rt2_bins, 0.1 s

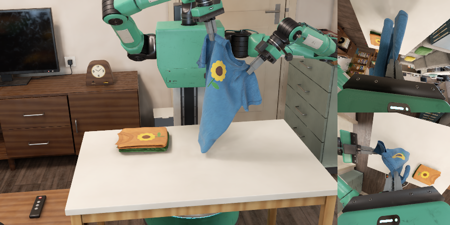R 531 71 1255, -1 23 -97, 53 -83 -20, 4. L 543 207 1126, 13 -71 -69, 98 18 -1, 3. Base. Camera 2009 -78 1586, -92 -2 -39, 0 100 -3

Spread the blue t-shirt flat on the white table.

0 126 125 126 127 127 138 240 126 128 131 134 129 127 245 128 128 128
